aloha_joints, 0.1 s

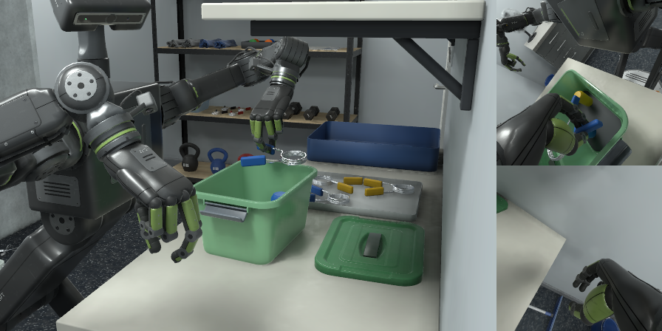R joints 129 88 -101 124 -98 85 -139, 393 -375 196, 0 0 -100, 100 -10 0, 24, tips 15 27 124, 23 66 126, 6 66 125, -10 40 66, -22 39 59. L joints 118 61 -96 114 132 -82 -54, 343 192 194, 9 12 -99, 32 94 14, 5, tips 15 -35 124, 26 -54 125, 9 -57 125, -10 -43 56, -22 -42 51. Torso joints 353. Base. Camera 711 -925 487, -34 90 -28, 94 35 0
[2.052, 1.057, -1.668, 1.994, 2.305, -1.436, -0.948, 0.05, 0.015, -0.035, 0.124, 0.026, -0.054, 0.125, 0.009, -0.057, 0.125, -0.010, -0.043, 0.056, -0.022, -0.042, 0.051, 2.244, 1.533, -1.761, 2.163, -1.706, 1.477, -2.422, 0.25, 0.015, 0.027, 0.124, 0.023, 0.066, 0.126, 0.006, 0.066, 0.125, -0.010, 0.040, 0.066, -0.022, 0.039, 0.059, 0.353, 0.000, 0.000, 0.000]

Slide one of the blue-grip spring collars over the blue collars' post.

[2.032, 1.030, -1.633, 2.022, 2.345, -1.472, -1.037, 0.00, 0.020, -0.060, 0.114, 0.021, -0.041, 0.120, 0.006, -0.043, 0.117, -0.011, -0.042, 0.056, -0.021, -0.042, 0.051, 2.244, 1.534, -1.760, 2.163, -1.706, 1.477, -2.422, 0.26, 0.015, 0.027, 0.124, 0.023, 0.066, 0.126, 0.006, 0.067, 0.125, -0.010, 0.040, 0.067, -0.021, 0.039, 0.059, 0.353, 0.000, 0.000, 0.000]
